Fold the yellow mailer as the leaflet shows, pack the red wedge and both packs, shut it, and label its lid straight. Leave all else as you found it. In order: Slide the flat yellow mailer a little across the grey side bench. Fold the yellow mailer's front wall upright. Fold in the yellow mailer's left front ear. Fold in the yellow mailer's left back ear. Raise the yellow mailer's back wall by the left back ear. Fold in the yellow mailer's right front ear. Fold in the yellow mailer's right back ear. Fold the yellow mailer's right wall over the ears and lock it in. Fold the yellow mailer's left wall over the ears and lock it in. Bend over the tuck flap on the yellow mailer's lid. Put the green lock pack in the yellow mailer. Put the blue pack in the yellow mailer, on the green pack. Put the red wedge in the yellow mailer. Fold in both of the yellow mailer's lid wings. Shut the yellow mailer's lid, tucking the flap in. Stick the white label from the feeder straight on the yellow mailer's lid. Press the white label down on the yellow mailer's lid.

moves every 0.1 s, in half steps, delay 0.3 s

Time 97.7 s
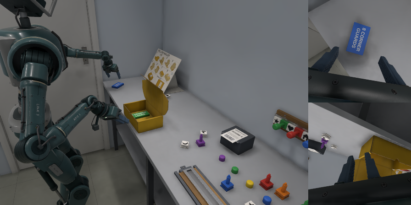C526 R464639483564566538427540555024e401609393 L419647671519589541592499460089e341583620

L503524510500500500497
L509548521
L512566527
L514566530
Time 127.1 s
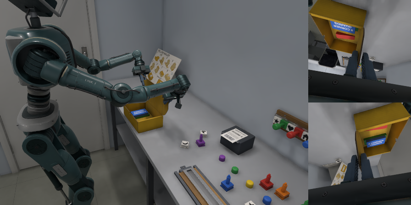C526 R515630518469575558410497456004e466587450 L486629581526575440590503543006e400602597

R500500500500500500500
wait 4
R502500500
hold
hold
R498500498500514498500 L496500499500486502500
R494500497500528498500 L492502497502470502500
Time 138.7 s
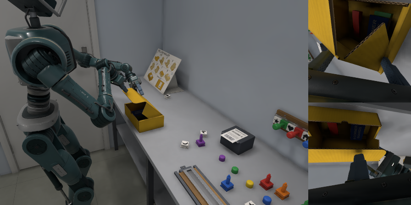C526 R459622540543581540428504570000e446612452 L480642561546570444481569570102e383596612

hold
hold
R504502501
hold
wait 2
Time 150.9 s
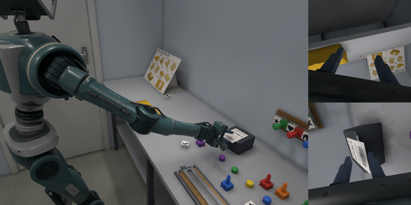C526 R591652469576545546461589476036e491591410 L408640556559566545476461589070e318577571

hold
R500500500
R500500500500500500494
hold
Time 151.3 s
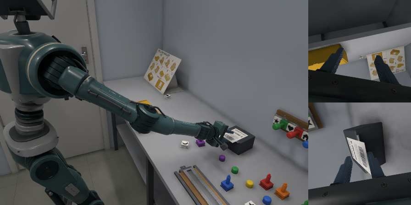C526 R591652469576545546461589476031e492591411 L408640556559566545476461589070e318577571

R500500500500500500494
hold
R500500498500500500494
hold
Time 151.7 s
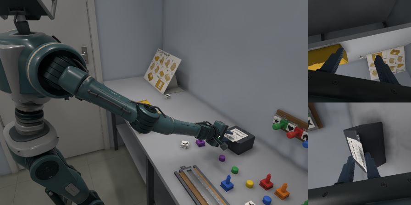C526 R591652469576545546461589476020e492591411 L408640556559566545476461589070e318577571

R500500500500500500496
hold
R500500500500500500497
R500500500
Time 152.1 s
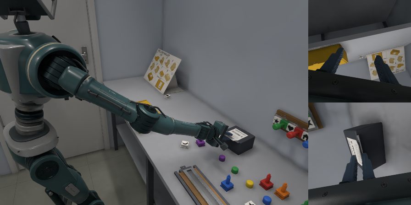C526 R591652469576545546461589476008e492591411 L408640556559566545476461589070e318577571

hold
hold
hold
R495472497 L530496486497490505460
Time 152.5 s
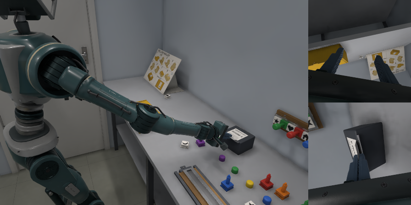C526 R591652469576545546461589476000e492591411 L408640556559566545476461589070e318577571

R486444498 L562492469491480507460
R461434509503500495500 L595486459485478508460
R442430532505500491500 L612482460481482507460e643540501
R424448563508498487500 L624478465478492503460e629520497
R413464585510498483500 L629476472475502497462e606504494
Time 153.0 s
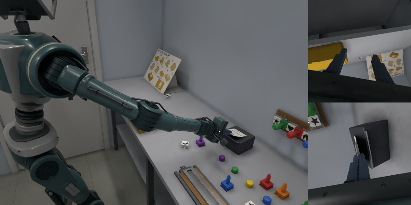C526 R589644469576545546462589476000e494585405 L416639552553570547470464588051e328582572

R404476596511498478500 L634478478473508494500e587498490
R404474594513500478500 L635476484473514494500e577490489
R399476589513500478500e486540528 L634476490471524494500e568480493
R394476579511500478500 L631478496471534498500
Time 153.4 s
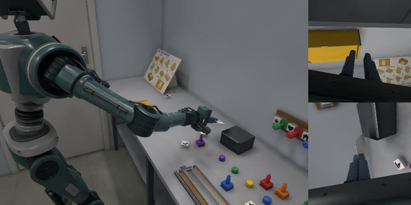C526 R572634482580534549471594482000e492584397 L442635545550578537466478591015e354588572

R385478562509500477500 L616482508472546502500
R377480543507500477500 L601484514473556506500
R375486513505502479500 L575486520478552505500
R371490489505504481500 L555488517484542502500
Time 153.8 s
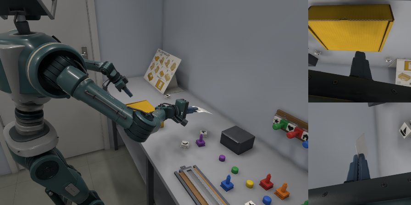C526 R551629499584517551487599490000e488593402 L470630543556582511484498599000e370584570

R371498483504504483500e469534492 L528494510492524499500
R372504491502504488500e467538509 L508498503496510499500
R373514517501506494500e460552536
R381524543502506498500e450562561
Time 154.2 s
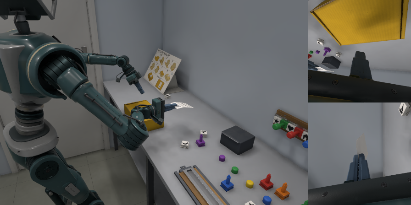C526 R524626501587502550501600494000e482601402 L484628547552584481517511598000e381579567

R390530568502504502500e443562583
R400534582503504506500e438554595
R407534589503504508500e433544602
R411534591503502508500e429534601
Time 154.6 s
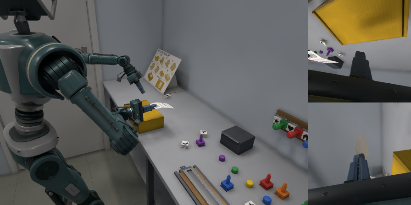C526 R498629506588498547504600496000e474612408 L485628547552583480519512597000e382579567

R424530577501502508500e437522585
R440522561
R468512533501500504500
R487504512
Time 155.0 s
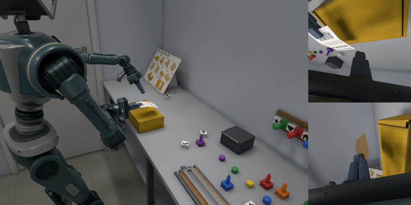C526 R479636524590501544499600498000e460621428 L485628547552583480519512597000e382579567

hold
hold
hold
hold
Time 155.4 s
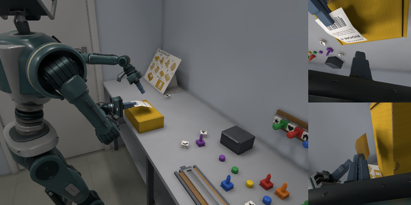C526 R473637530590503544497600499000e453623437 L485628547552583480519512597000e382579567

R508512503 L507520493
R515524504500502500500 L516540484
R519534505 L524560472
R519536505499502504500 L528564472
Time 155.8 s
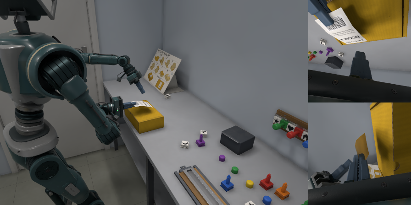C526 R473638530590503544497600499000e453623437 L485628547552583480519512598000e382579567

R510536503495500509500 L526568470
R500532500493500511500 L523562475e528520466
R496526499495500511500 L514546484
R498518500495500511500 L505532495
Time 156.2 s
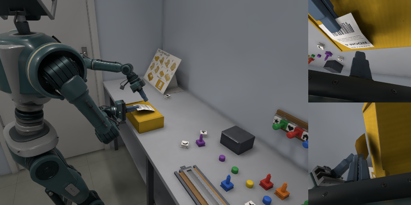C526 R477645531590505543495600498000e452623439 L490640542552583480519512597000e387584561

R500510500 L500524500
L500520500
R500502498 L500516500
L500516500
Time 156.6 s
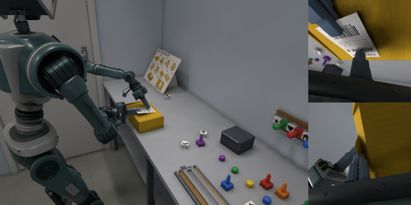C526 R476649531589514543488599494000e451623438 L492650539552583480519512597000e391588556

L500516500
hold
hold
R498496498500500500509
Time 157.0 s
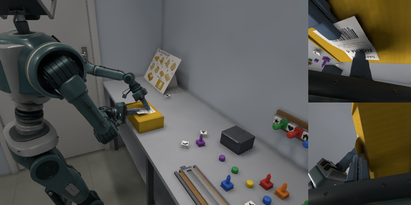C526 R476650531589514543488599494000e451623438 L492651539552583480519512597000e391589555

R500494498
hold
R498500500
R490498497
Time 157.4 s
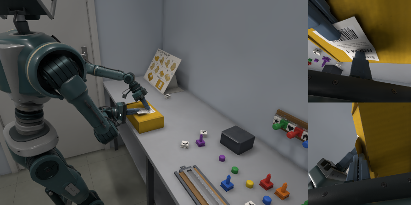C526 R476649531589514543488599494006e451623438 L492651539552583480519512597000e391589555

R477498491
R465496483
R462494475
R471482451 L498504498
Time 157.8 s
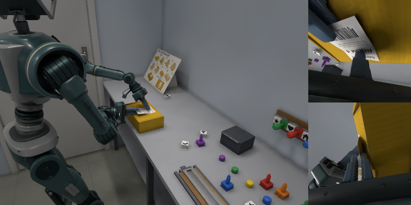C526 R474649530589514543488599494009e451623438 L492651539552583480519512597000e391589555

R486470425e522504436 L494494497
R501466417e533498429 L481484491500500502500
R506468428 L472480486
R506480459 L468492486
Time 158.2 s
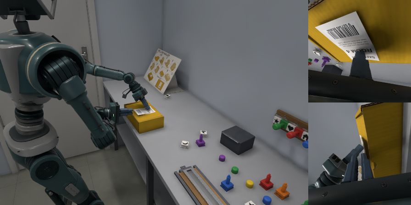C526 R468646522589514543487599494009e449625433 L492651539552583480519512597000e391589555

L472508488
R502500500 L483520492
L494522497
L500520500
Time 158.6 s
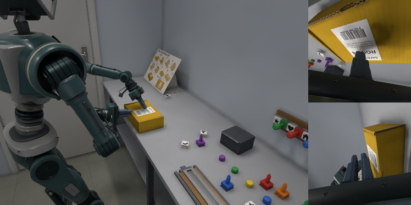C526 R469640510589514543487599494009e455624420 L486649536552583480519512598000e386588559

L500516500
L500518500
L500516500
L496508499
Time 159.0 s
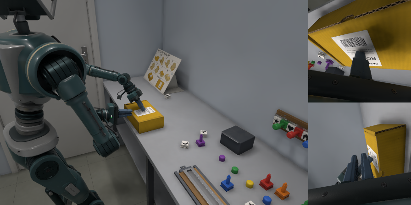C526 R468640510589514543488599494009e455624420 L485651536552583480519512597000e384590559

L489496495
L476486489
L470478484
L465488483e476492519
L468506484
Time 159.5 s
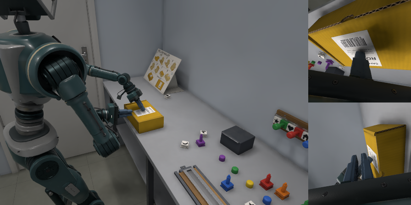C526 R469641510589514543487599494009e455624420 L484651535552583480519512597000e384590560

L479518491
L491522495
L498522500
L500518500
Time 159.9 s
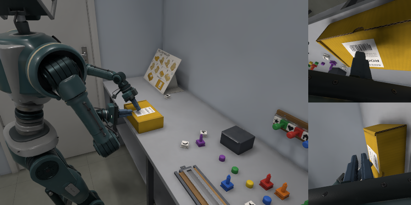C526 R469640510589514543488599494009e455624420 L478649532552583480519512598000e379589563

hold
R505496495500500500540 L500512500
R528472470500500500540 L496494503
R549450447500500500540 L489470506500500502540
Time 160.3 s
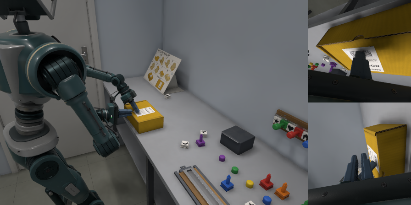C526 R468640510589514543488599494009e455624420 L476651531552583480519512597000e378591563

R539460458500500500539 L481440511500500502540
R514482484 L470424520500500500540
R500498500 L450440547500500500540
L435460567500500500539e427468540
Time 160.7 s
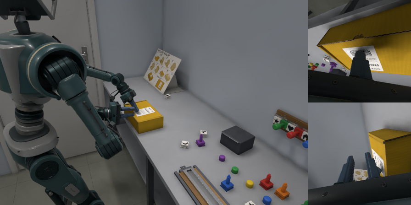C526 R474635504589514543488599494030e459622414 L475649532552583480519512597003e377590564

L437476567e428470534
L449484553
L472494530
L489498512
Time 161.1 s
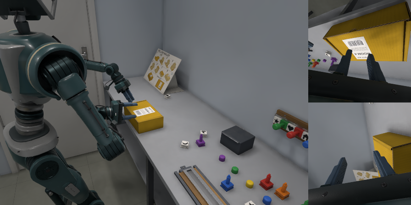C526 R476633502589514543488599494060e461621412 L466637540552583480518512598039e366583572

hold
hold
hold
hold
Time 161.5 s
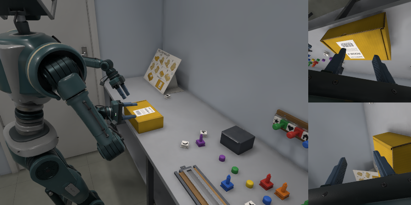C526 R476633502589514543488599494060e461621412 L459634548552583480519512598060e358580575

hold
hold
hold
hold
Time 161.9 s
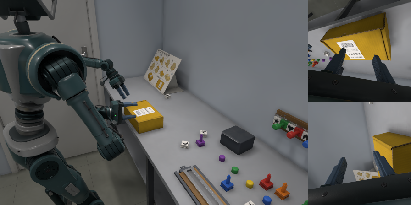C526 R476633502589514543488599494060e461621412 L459635548551583480519512598060e358580575

hold
hold
hold
hold
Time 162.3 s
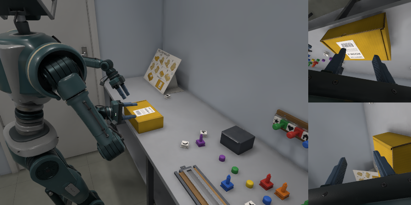C526 R476633502589514543488599494060e461621412 L459635548551583480519512598060e358580575

done
